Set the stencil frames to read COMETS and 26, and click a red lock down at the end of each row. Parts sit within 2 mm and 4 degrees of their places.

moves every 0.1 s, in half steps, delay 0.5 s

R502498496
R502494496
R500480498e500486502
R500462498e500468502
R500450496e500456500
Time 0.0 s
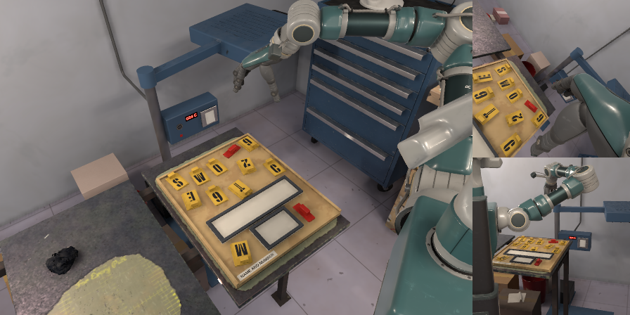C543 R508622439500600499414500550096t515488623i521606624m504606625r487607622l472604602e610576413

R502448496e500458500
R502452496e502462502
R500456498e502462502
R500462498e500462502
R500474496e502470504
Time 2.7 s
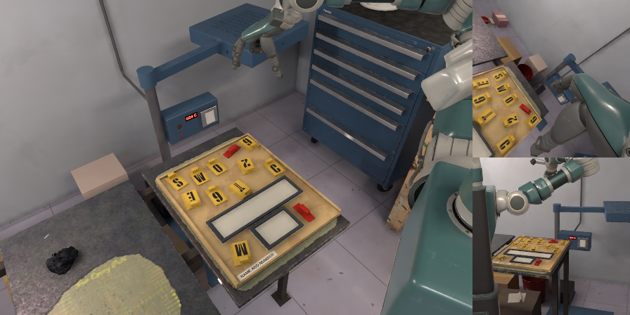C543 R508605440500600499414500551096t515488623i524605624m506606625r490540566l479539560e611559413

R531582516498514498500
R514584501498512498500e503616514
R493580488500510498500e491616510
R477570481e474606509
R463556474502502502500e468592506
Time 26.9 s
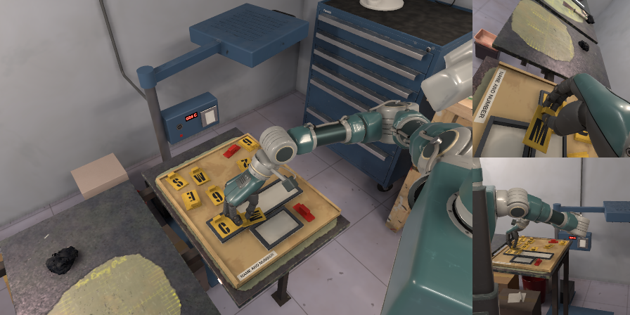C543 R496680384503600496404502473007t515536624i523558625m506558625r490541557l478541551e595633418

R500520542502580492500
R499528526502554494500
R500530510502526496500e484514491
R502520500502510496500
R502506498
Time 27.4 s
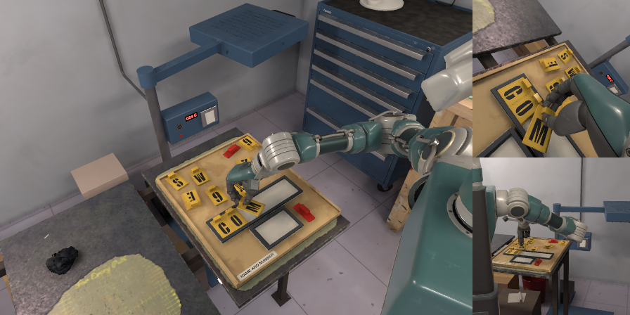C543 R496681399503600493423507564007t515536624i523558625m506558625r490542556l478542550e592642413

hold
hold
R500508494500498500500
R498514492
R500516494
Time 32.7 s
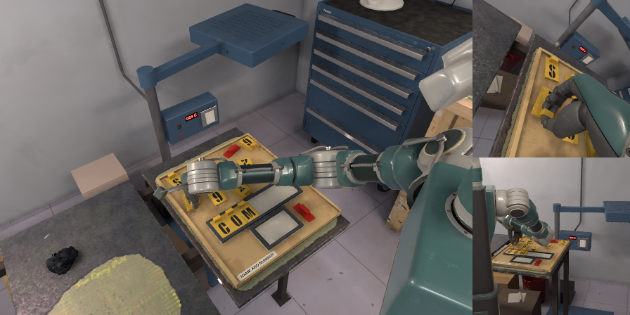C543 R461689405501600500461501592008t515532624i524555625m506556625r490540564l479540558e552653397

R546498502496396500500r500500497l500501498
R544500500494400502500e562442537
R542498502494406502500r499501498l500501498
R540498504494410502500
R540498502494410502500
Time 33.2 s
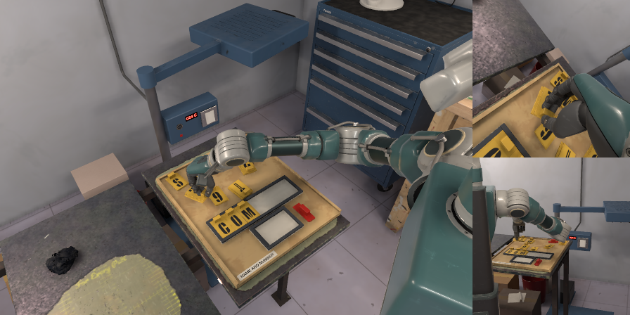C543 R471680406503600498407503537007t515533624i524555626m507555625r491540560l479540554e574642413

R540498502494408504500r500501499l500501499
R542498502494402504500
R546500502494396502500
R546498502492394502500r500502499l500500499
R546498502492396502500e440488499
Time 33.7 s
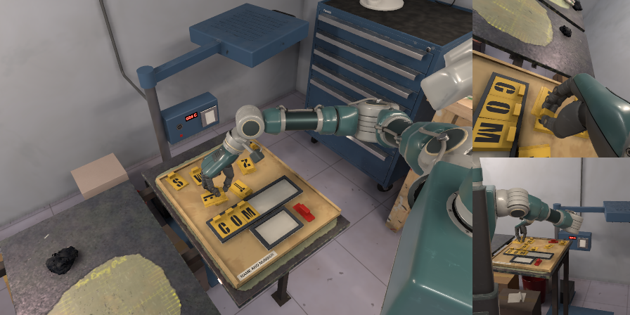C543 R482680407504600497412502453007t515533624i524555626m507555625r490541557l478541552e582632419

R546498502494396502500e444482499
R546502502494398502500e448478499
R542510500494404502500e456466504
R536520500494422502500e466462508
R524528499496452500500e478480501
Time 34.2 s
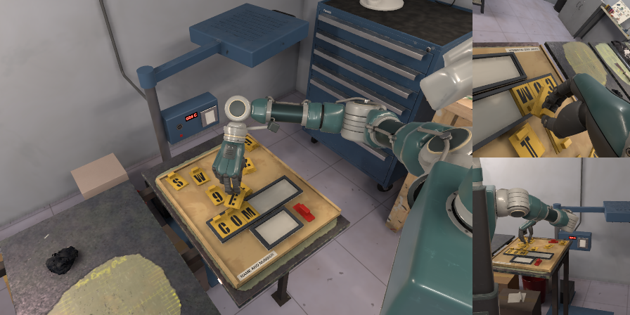C543 R493680408503600495475496403007t515533624i524555626m507555625r490542556l478542551e574632418

R512528499498478500500e486496497
R504516498500492500500
hold
hold
R502504498498506496500
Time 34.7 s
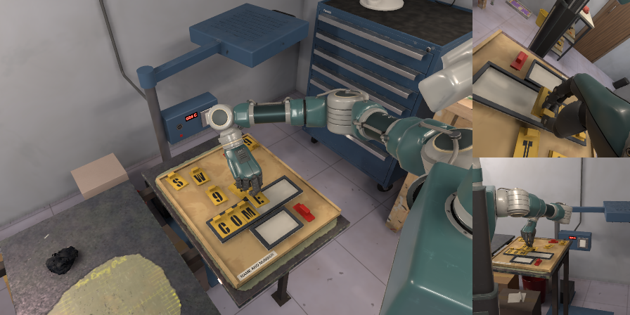C543 R503683409505600492554491416007t515533624i524555626m507555625r490543556l478542551e563625419

R504512498496510492500t503517495m498492497
R504514496496508494500
R502510496
R500506498
R498502500504500502500
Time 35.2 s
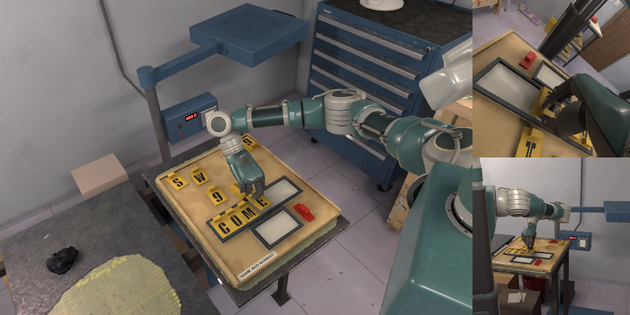C543 R504686409505600492558490419007t515533624i524555626m507555625r490543556l478542551e562624419

R498502498508500506500
R502502494510500507500
R500504492508500508500
R500504492506500504500
hold
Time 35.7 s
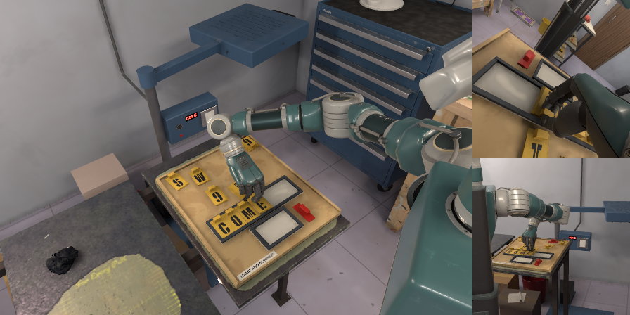C543 R505689409508599490554487417007t515533624i524555626m505555625r490543556l478542551e561626418

hold
R500502496t502513496i498493498m500495498
Rt501505499i499498499m500498499
Rt500499500i500501500m500501500
Rt500499500i500501500m500501500
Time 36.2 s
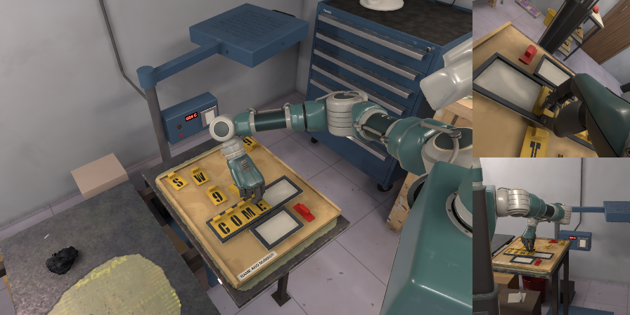C543 R504690408504600497555495416007t515533624i524555626m505555625r490543556l478542551e563626419

Rt500498500i500502500m500502500
R502498498t500497500i500502500m500502500
R502484498t499493500i500507500m500507500r500499501l500499501
R498470502500498502500t499489500i500512500m500511500r500499502
R487462521502484504500t500494500r500498506l501498505
R478466537504472506500t500499500r500499504l501499504e462470500
R476488533504476504500l501498504e462470498
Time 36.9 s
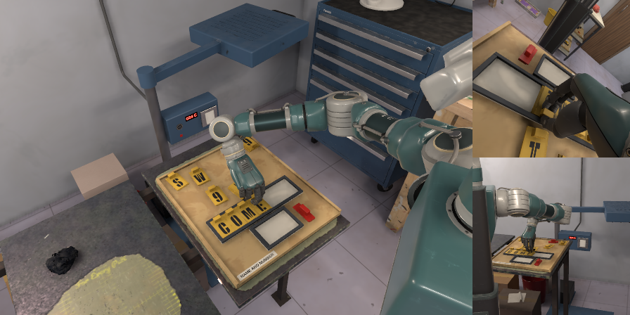C543 R504690408504600497555495416012t516531624i524557626m506558626r490543556l478542551e563626419

R485510523504486502500t500502500m501501500r500498503l501499504e474486495
R496514508r500498504
R502504500502498502500l500501503
Rr500500502l500500501
Rr500501501l500500501
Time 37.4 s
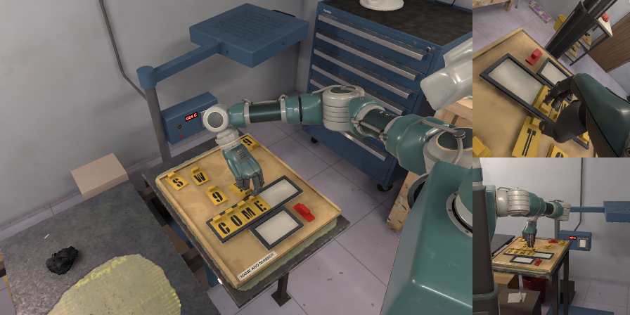C543 R501683414501600498565498424030t515523624i524569626m506569626r490541561l478540555e560622419

R500500498t500503500i500496500m500496500r500501501
R500510498t500505500i500494500m500494500
R500520498500500498500t500505500i500494500m500494500
R500524498t500505500i500493500m500494500
R500520496t500504500i500493500m500494500
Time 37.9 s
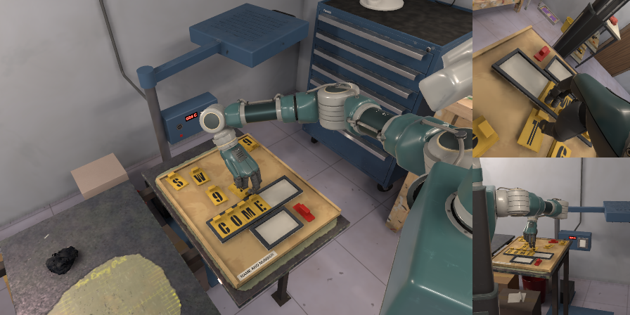C543 R499685416500600500568500427030t515525624i524569626m507569626r490539565l479539559e557620419

R502514496t500505500i500493500m500494500
R502512498t500505500i500493499m500495500
Rt500503500i500494499m500495500
Rt500505499i499496499m499500500
Rt501512496i498494498m499498498r500500498l500501498
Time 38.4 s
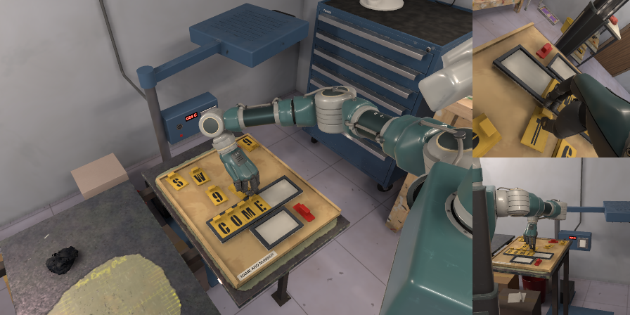C543 R499689416501600500568499427015t515531625i524561626m507560625r490540566l479539560e556622418

R500508498t502518493i498491496m499495496r500500497l501500497
R500494498t502518493m499494497l501500497
R502476496502504502500i498490496r500500497l501500497
R506454496502532500500t501512496i498492497m500496499r500500497
R512444497500562500500t501506498i499497499r500500497l500500498
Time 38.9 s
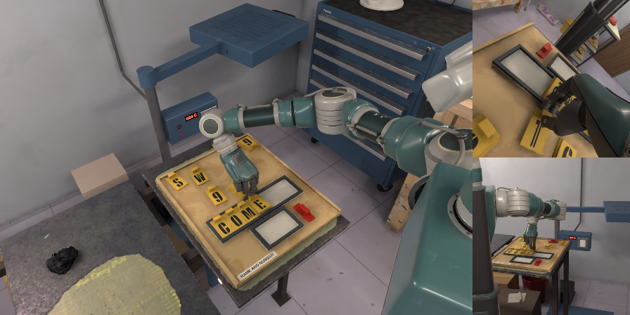C543 R499690416501600499568499427007t515533625i524556626m506556625r490540565l479539559e555622418

R516460499500584500500t501507498m500495498r500500497l500500498e571486523
R518482497498596498500t501508498i499497499l500501498e583490520
R516494497498600498500t501509496i499496498r499501498l500501498
R514498497500602498500t501510496m500494497
R514498497500602496500r500501499l500501499
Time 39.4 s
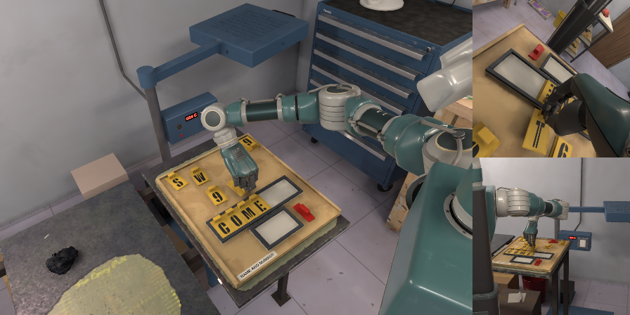C543 R500682416501600500550499413000t515541622i523551624m506555624r491540560l479539555e562620420

R514498495500602496500r500501499l500501499
R514500497500600498500e596468497
R514500497502598498500r500501499l500501499e584458496
R514500497502590498500r500501499
R512498495500582498500
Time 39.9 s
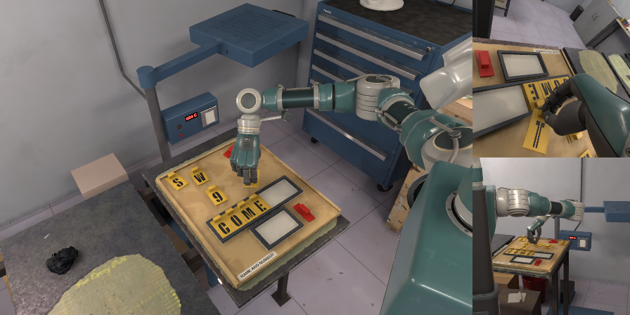C543 R504680416503600498471499404000t515541622i523550624m506555624r490540558l479540553e581618424

R510498496500576496500r499501499
R510498496502572496500
R510500496502570496500
R512500497502572496500r500501500
R510500498502576496500e504516496
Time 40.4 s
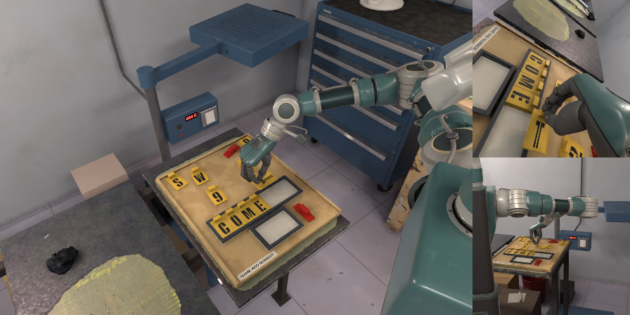C543 R508680416504600496405502468000t515541622i523550624m507555624r490542556l478542551e607609423

R510500500502580496500e494530496
R512506499502584494500e480534501
R510514500504582494500
R506524498504560496500
R504530498502534496500
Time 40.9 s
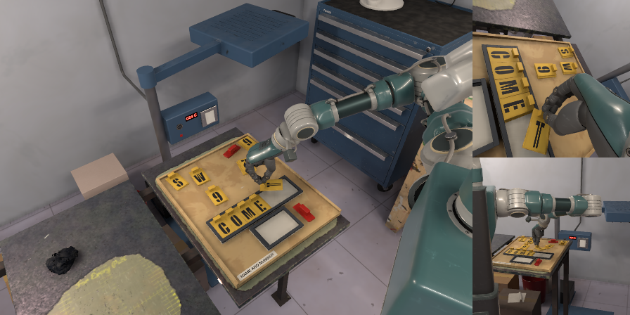C543 R510680416505600495404506526000t515541622i523550624m507555624r490543556l478542551e611607422

R504522498500514498500
hold
hold
hold
R498502498504508500500
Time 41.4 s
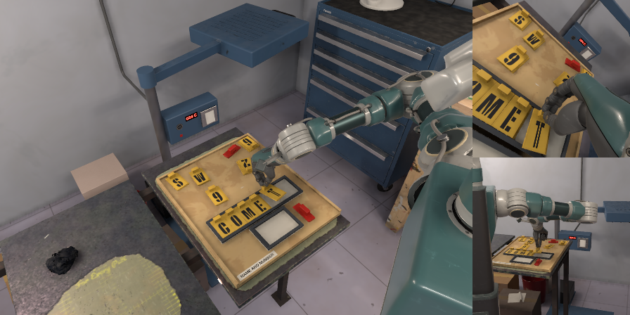C543 R513684416505600493439508579000t515541622i523550624m507555624r490543556l478542551e605616422

R498504498508516502500
R500504496508516502500
R500502496506514502500
R500502496504508500500
R500500498
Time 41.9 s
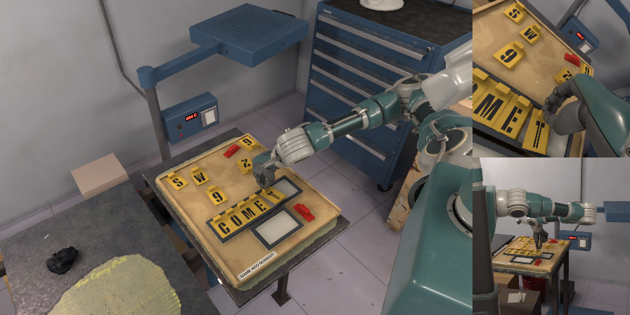C543 R513686416505600493442508581000t515541622i523550624m507555624r490543556l478542551e604618422

hold
hold
R500500498502500502500
R498502500504500502500
R500504496506500504500
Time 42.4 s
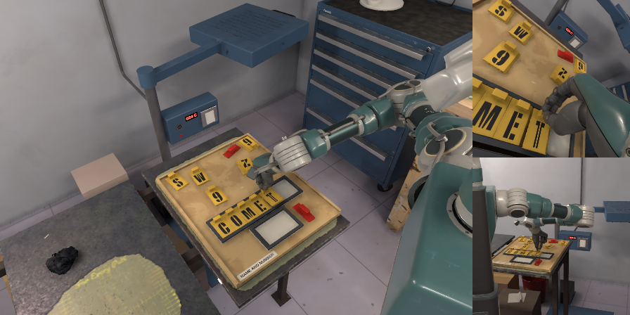C543 R513687416504600498452504587000t515541622i523550624m507555624r490543556l478542551e601621421

R500504492510500507500
R500504492510500507500
R500504492
R498502494502500502500
hold
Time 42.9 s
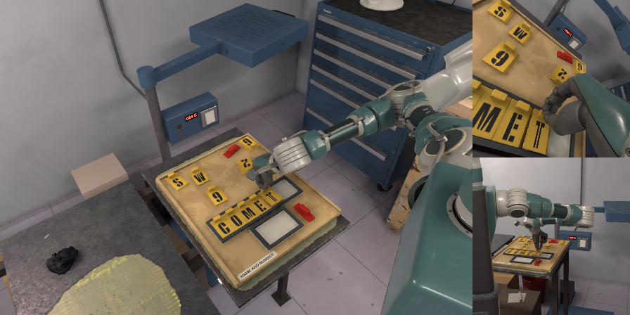C543 R512687416503600500452502588000t515541622i523550624m507555624r490543556l478542551e601622421

R500502496
hold
hold
Rt502504498i500502500m499499498r500499502l501499501
Rt502493501i501511501m500508500r500497504l501499503
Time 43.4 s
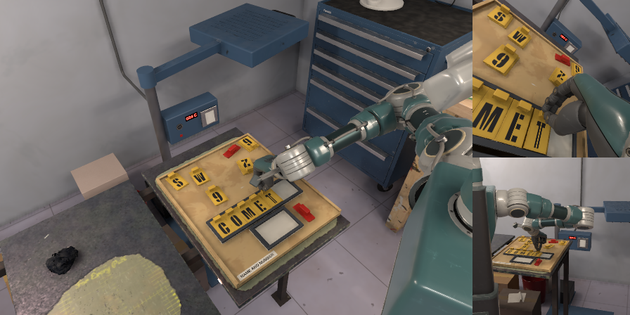C543 R512688415498600506452494587000t514541622i523550624m507555624r490543556l478542551e601623421

Rt501485502i501518502m500513501r500498508l501497506
Rt501483503i501517502m500513502r500499505l501498506
Rt501484502i500509501
Rt500494500r500500502l500500502
Rt500499500r500500502l500500502
Rt500502500r500500502
Rr500500502
hold
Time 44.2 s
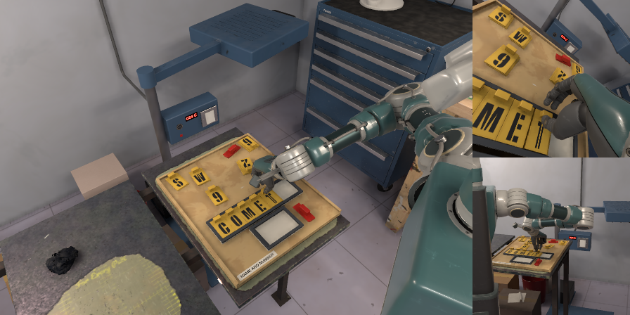C543 R512688415498600505452495587022t515529624i524566625m506566625r490541563l479539557e601623421

R500498498
R500494498
R494484500
R482474503500498500500
R448472511500494500500
R417478520498492498500
R397488525498492498500e422520502
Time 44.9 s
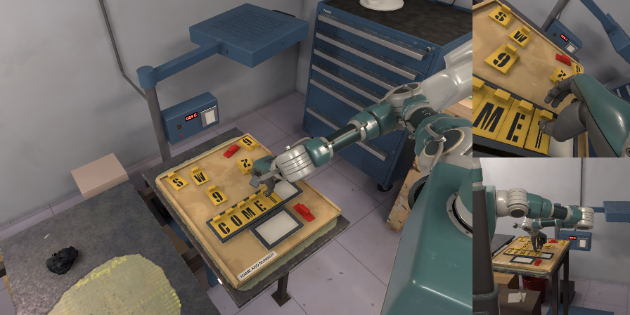C543 R512688415498600505452495587029t515525624i524569626m506569625r490540566l479539560e601623421

R393494527498490500500e418516498
R393496525498490500500e418516494
R395498525498490500500
R395498525498490500500
R393498527500490500500
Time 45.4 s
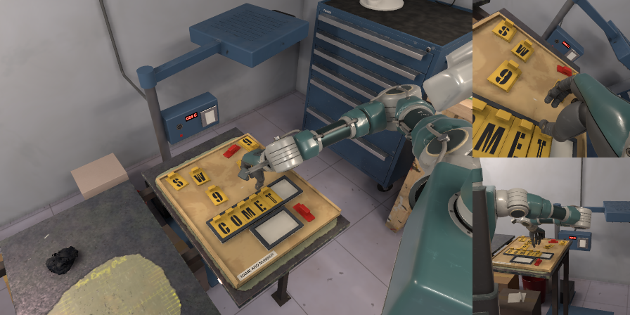C543 R502683418499600504449496586029t515525624i524569626m506569625r490540566l479539560e594625421

R393498527500490500500
R395500527498490502500e407494473
R401502525498490502500
R411506522500492502500
R435514515500494500500
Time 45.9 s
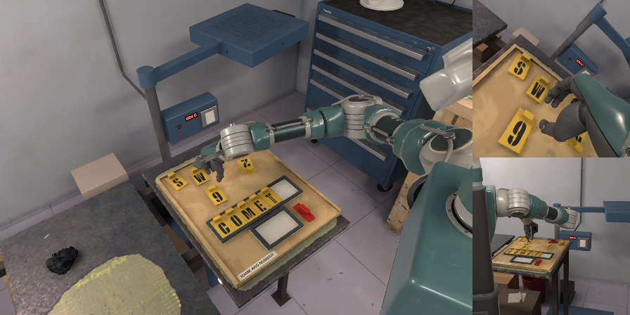C543 R473683425500600502441499581029t515525624i524569626m506569625r490540566l479539560e570630419

R462516510
R486512505
R498502500502500502500
hold
hold
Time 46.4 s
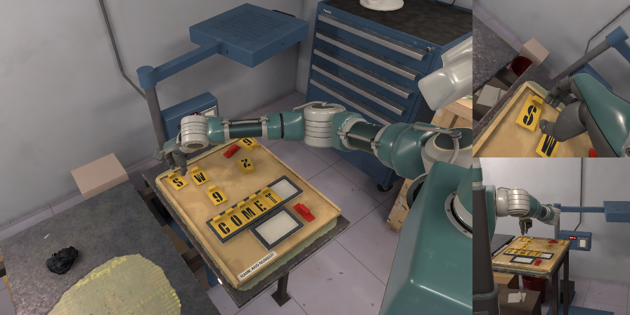C543 R445683432500600499434501575029t515525624i524569626m506569625r490540566l479539560e546629411

R500512498t500502500i500497500m500497500
R500522498t500505500i500494500m500495500
R500526498500498500500m500495500
R502520498t500504500i500494500m500495500
R502512496t500504500i500494500m500495500
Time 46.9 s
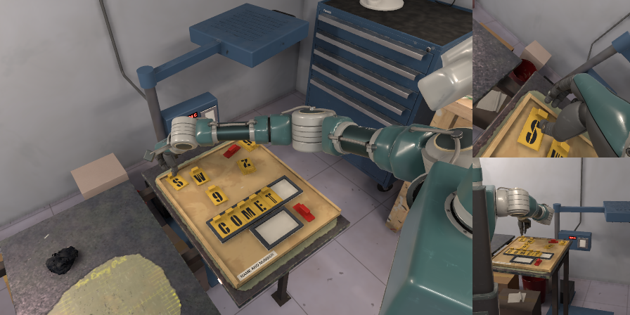C543 R440686434500600500433500574029t515525624i524569626m506569625r490540566l479539560e540629407

R502504498t499504500i500494500m500495500
R502500498t499504500i500494500m500494500
Rt500504500i500494500m500494500
Rt500499500i500499500m500494500
R502496498t500505498i499496498m500498498r500500499
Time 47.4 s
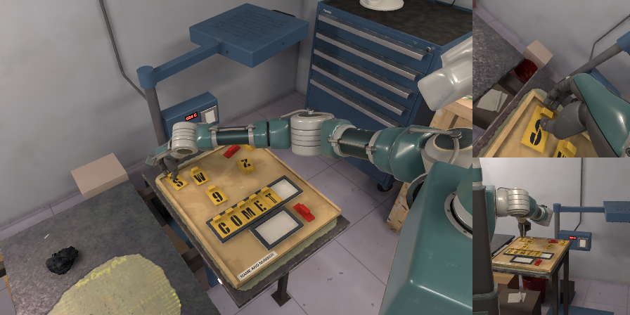C543 R440691434500600500432500573017t516530624i524561626m506563626r490540566l479539560e540631406

R502484496t501512496i498494497m500496497r500500497l500500498
R506468496t502519494i498492497m500495496l501500497
R526450493500502500500t502519494i498492497m499493497r500500497
R554444489i498491497r500500497l501501497e554482541
R579460486498504498500t502517494m499492496r500500497
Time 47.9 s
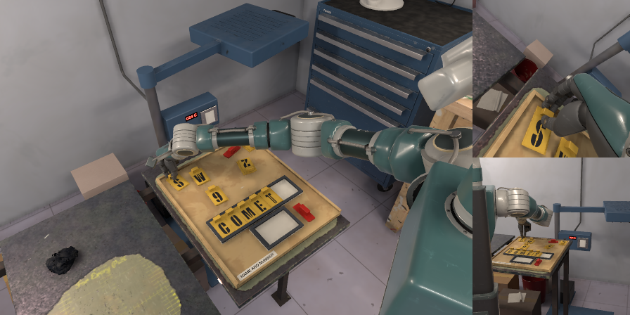C543 R440691434500600500432500573010t515531625i524556626m506556626r490540566l479539560e540631406

R595480483r500500497l500500498
R601494481496504498500r500500497l500500498
R603498481496504498500
R603500479496504496500r500501497l500501498
R603500479498504496500e589484520
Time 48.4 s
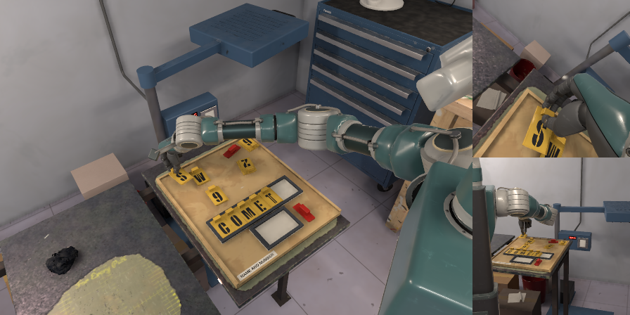C543 R445682433500600500433500574007t515534624i524556626m506557625r490540562l479539557e546628411

R603500481498504496500e589476518
R603500481496504496500r500501499l500501499
R603502481496504496500
R601500481496504498500
R601500481496504498500r499501499l500501499
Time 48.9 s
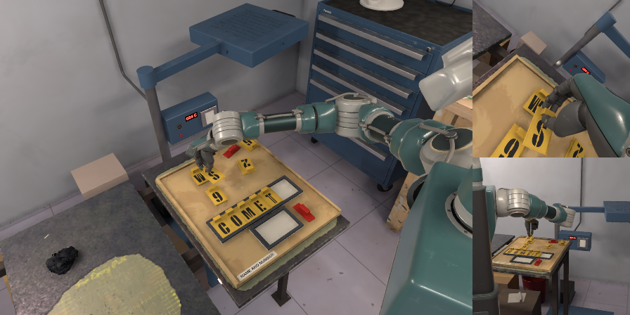C543 R474680429501600497436503577007t515534624i524556626m506557625r490541558l479540553e576627421

R597502481498504496500
R589510484498504496500
R577520484
R552526489498502498500
R524528495
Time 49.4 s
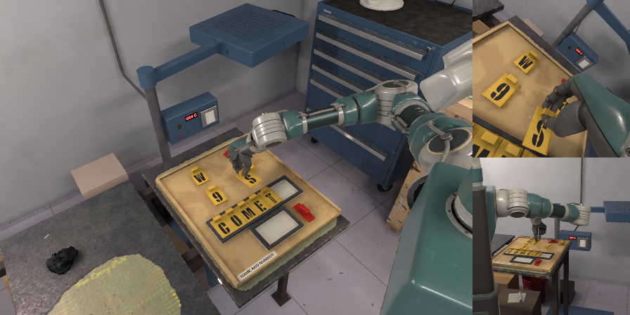C543 R502680424503600495439506579007t515534624i524556626m506557625r490542557l478542552e600618423

R506518498
hold
hold
hold
R502506500498504504500
